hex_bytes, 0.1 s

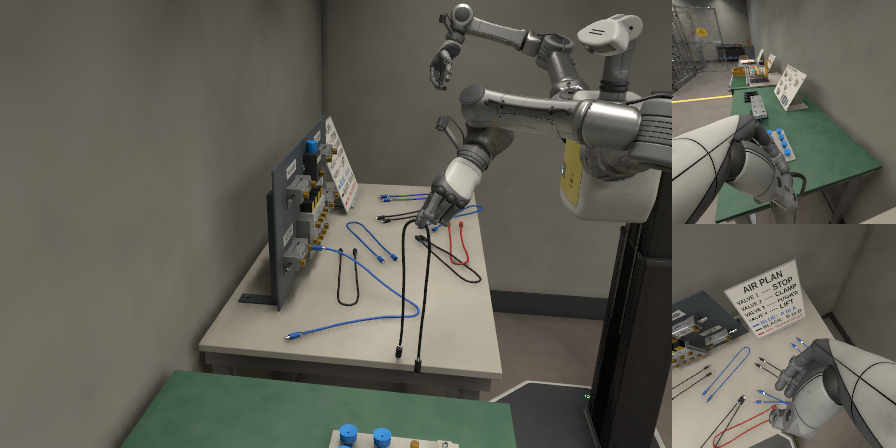R 357 294 2021, 0 66 -75, -51 64 57, 24, tips 15 30 134, 25 71 135, 6 70 135, -11 71 131. L 159 420 1056, -55 83 9, 17 0 99, 0, tips 18 -40 123, 19 -58 125, 7 -49 68, -11 -47 60. Base. Camera 759, 0 37 93, 100 0 0

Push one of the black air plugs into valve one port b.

800800800800800800C53800800800800800800800800800800800800800800800800800800FEA800800800800800800800800800800800800800800800
